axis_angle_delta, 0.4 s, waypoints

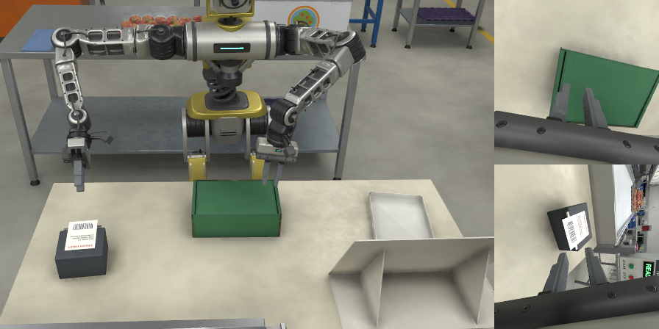R 476 -463 144, 87 4 -50, 50 3 87, 27. L 522 72 160, 13 -15 -98, -8 -99 14, 22. Base. Camera 1730 -169 1062, -81 12 -57, 12 99 3

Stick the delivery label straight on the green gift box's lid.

right position: 4.4 0.9 -6.3; rotation: 0.04 -1.00 -0.02 22.5
left position: 0.0 0.0 0.0
base: 0.0 0.0 0.0
